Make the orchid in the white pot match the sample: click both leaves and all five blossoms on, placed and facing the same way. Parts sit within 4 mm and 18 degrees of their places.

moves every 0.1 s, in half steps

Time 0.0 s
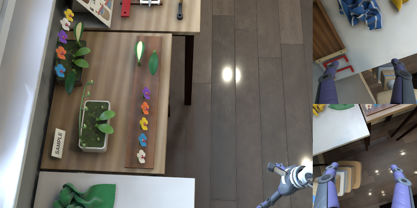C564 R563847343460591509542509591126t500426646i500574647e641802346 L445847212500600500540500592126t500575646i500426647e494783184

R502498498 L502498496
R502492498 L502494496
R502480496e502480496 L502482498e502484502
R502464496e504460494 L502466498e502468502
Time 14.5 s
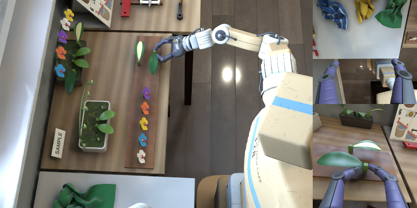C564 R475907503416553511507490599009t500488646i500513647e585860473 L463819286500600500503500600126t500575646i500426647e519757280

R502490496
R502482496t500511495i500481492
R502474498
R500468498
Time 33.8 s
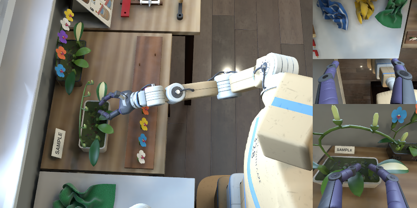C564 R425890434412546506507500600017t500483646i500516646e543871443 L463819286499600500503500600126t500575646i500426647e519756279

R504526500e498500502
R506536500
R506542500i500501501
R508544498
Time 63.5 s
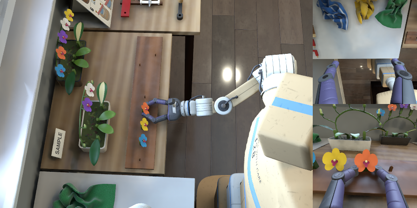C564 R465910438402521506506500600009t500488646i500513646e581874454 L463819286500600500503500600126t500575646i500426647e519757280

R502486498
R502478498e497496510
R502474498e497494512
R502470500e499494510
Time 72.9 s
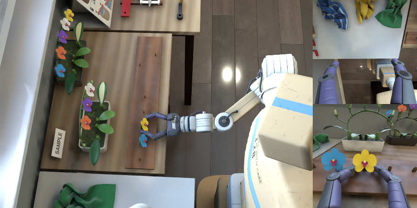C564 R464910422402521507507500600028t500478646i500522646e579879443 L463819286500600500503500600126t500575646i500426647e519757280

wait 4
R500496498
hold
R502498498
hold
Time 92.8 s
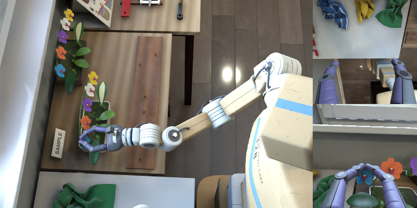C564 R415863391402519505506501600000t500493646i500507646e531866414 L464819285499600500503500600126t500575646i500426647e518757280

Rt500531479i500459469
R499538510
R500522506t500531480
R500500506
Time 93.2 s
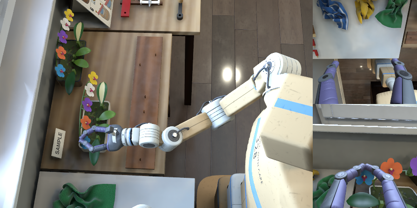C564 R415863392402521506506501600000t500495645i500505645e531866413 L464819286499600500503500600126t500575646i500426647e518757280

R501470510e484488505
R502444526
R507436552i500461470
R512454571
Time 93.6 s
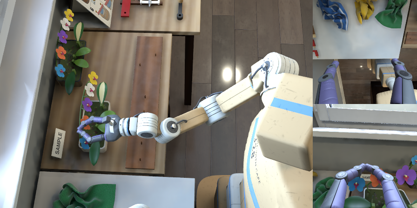C564 R415854399403524506507500600000t500496645i500505645e529865417 L463819286500600500504500600126t500575646i500426647e519757280

R510484567
R505508546
R503524522
R504528508
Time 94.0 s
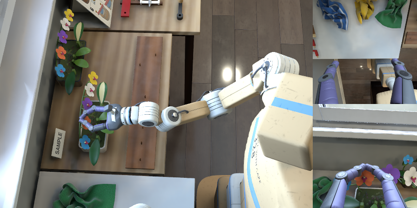C564 R416856407403524506506500600000t500496645i500505645e531867422 L463819286500600500503500600126t500575646i500426647e519756280

R504532502t500525484i500465475
R504540502t500527482i500462472e506504504
R500542502t500529481i500461470e504504504
R500544502e504504502
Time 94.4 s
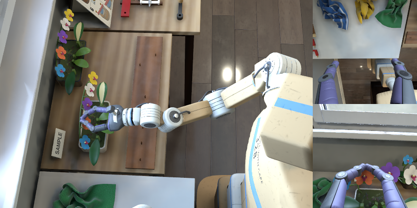C564 R416856407402520506507501600000t500496645i500505645e532868423 L464819286499600500503500600126t500575646i500426647e519757280

hold
R500544502
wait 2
R500528502
R500510502
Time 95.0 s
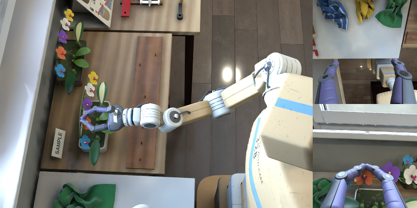C564 R416856407402520506507501600000t500496645i500505645e532868423 L464819286499600500503500600126t500575646i500426647e518757280

R499484510
R501458522
R505450552
R512462573
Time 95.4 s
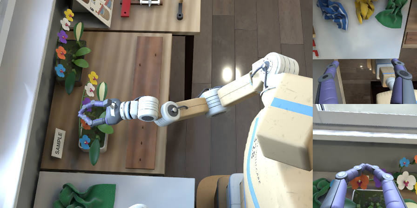C564 R416851412403524506507500600000t500496645i500505645e531867425 L463819286500600500503500600126t500575646i500426647e519757280

R510490565
R507510547e511504525
R503524522
R502528506
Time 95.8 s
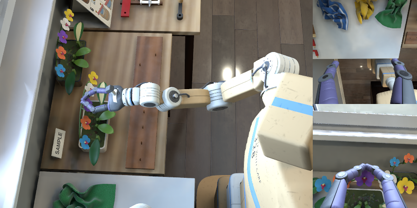C564 R417852423403524506506500600000t500496645i500505645e533868430 L463819286500600500503500600126t500575646i500426647e519756279

R502528498t500526483i500464473
R504538498t500528481i500461470
R500540500
R500544500
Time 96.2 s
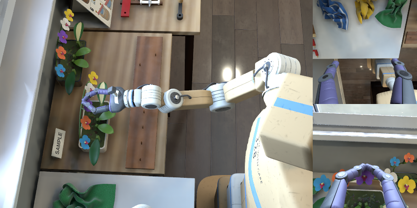C564 R417853422402520506507500600000t500496645i500506645e535869430 L464819286499600500503500600126t500575646i500426647e519757280

R500546500
hold
hold
R498528500
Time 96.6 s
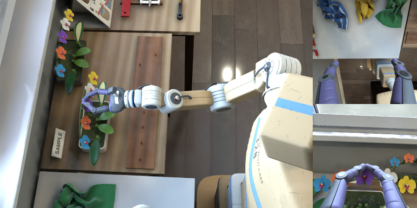C564 R417853422402519506507501600000t500496645i500506645e535869430 L464819286499600500503500600126t500575646i500426647e518757280

R498512502
R499490512
R500470526
R505470556
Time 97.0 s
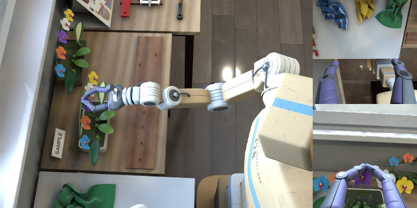C564 R417851425403524506507500600000t500496645i500505645e533868431 L463819286500600500503500600126t500575646i500426647e518757280

R512486573e504498532
R512510565e510502531
R508520543500500500500
R503526518
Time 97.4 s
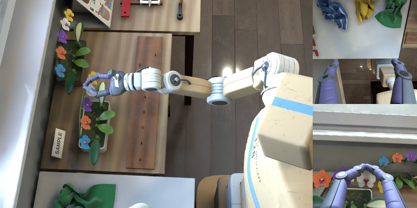C564 R418852437403524506507500600000t500496645i500505645e535869436 L463819286499600500503500600126t500575646i500426647e519756280

R502530504
R502528498t500526483i500464473
R502534496t500528481i500461470
R500540498
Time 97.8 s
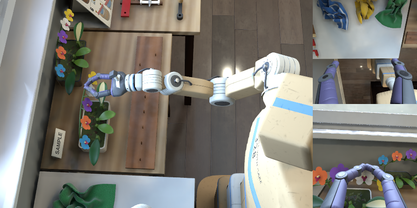C564 R418854438403521507507500600000t500496645i500506645e537870436 L464819286499600500503500600126t500575646i500426647e519757280

R500544498
R500546498
hold
hold
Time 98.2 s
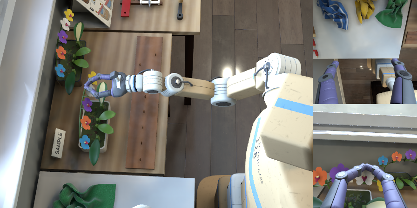C564 R418854438402519507507500600000t500496645i500506645e538870436 L464819285499600500503500600126t500575646i500426647e518757280

hold
R500528498
R500510502
R501488516
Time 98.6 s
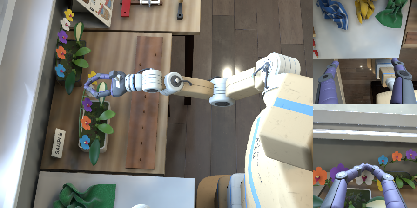C564 R418854438403523506507500600000t500496645i500505645e537870436 L463819286500600500503500600126t500575646i500426647e518757280

R502472534
R506482562
R512510573e508494537
R510532561
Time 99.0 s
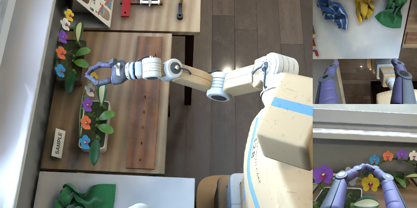C564 R419854451403524507507500600000t500496645i500505645e537868441 L463819286500600500503500600126t500575646i500426647e519757280

R506540536
R503538512
R502532498
R503530490t500526483i500464473
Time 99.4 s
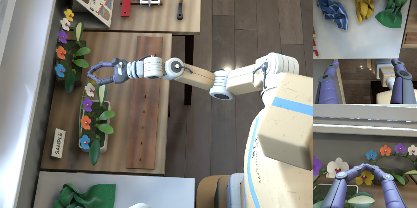C564 R419860453403523507507500600000t500496645i500505645e539869443 L463819286499600500503500600126t500575646i500426647e519757280

R501536490t500528481i500461470
R501542490
R499544490
R499546490
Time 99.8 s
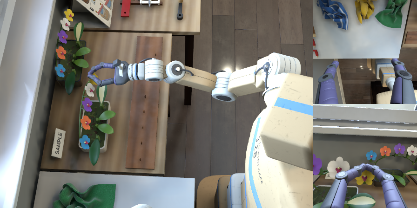C564 R419861453402519508508500600000t500496645i500506645e540870441 L464819286499600500503500600126t500575646i500426647e518757280

hold
hold
R500530494
R502514498
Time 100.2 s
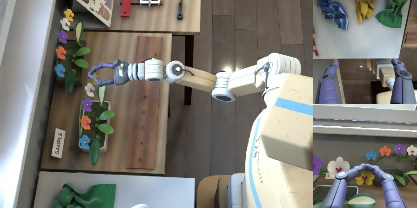C564 R419861453402521508508500600000t500496645i500506645e540870441 L464819286499600500503500600126t500575646i500426647e518757280

R506490500
R518470503
R544464501
R568474496t500525484i500463474e539516510
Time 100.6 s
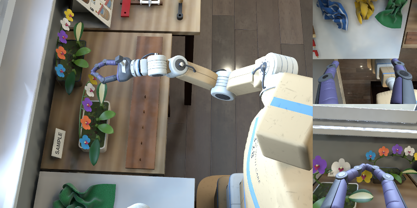C564 R424857453403524507507500600000t500496645i500506645e541870443 L463819286500600500503500600126t500575646i500426647e519757280

R564486494t500528481i500460470e542516508
R546492495
R522496497
hold
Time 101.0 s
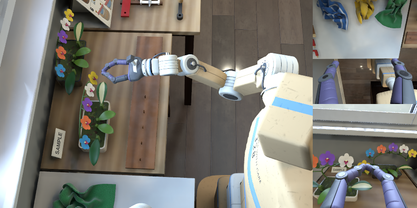C564 R432856453403524507507500600000t500496645i500506646e548873444 L463819286500600500503500600126t500575646i500426647e519757280

hold
R504496498t500523485i500467477
Rt500516490i500475484
R504498496t500512492i500480488
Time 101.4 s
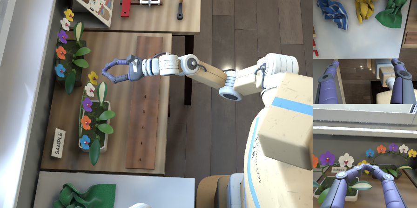C564 R433856453403524507507500600000t500496645i500506645e548873444 L463819286500600500503500600126t500575646i500426647e519756280

R513506489t500501496i500492494
R525514475t500479501i500517501
R541526458500500502500t500465501i500534502
R553536445t500467502i500535503
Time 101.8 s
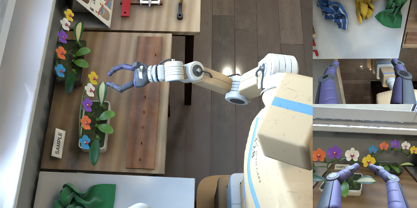C564 R439860447403524506506500600037t500471646i500524647e554876441 L463819286500600500503500600126t500575646i500426647e519756280

R564542436502500504500t500480500
R568544432t500494500i500510500
R568546432500500504500
R560540439t500501500
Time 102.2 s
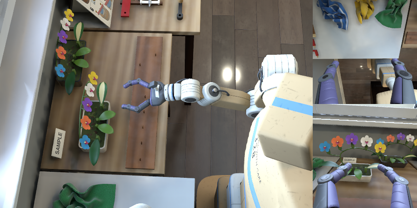C564 R452870433403522506506500600064t500459646i500540647e571881428 L463819286500600500503500600126t500575646i500426647e519757280

R547532453i500499500
R532522468t500501500
R517510483500500502500
R508502494t500501500
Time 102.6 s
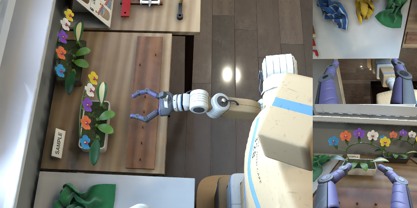C564 R458874427402521506507500600063t500460646i500539647e580881420 L463819286500600500503500600126t500575646i500426647e519757280

Rt500501500i500499499
R502498500t500501500
Ri500499500
hold
R500498498
hold
